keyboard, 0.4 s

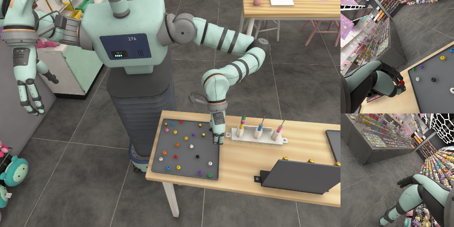R -323 341 348, 0 100 0, -3 0 -100, 81, tips 13 -10 103, 18 89 104, 3 90 105. L 102 665 403, 0 100 0, -16 0 99, 10, tips 13 -28 104, 20 -51 106, 6 -49 105. Base. Camera 1592, -7 78 62, 100 9 0

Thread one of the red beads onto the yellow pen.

R> w1 L> d65 r56 w31 x2
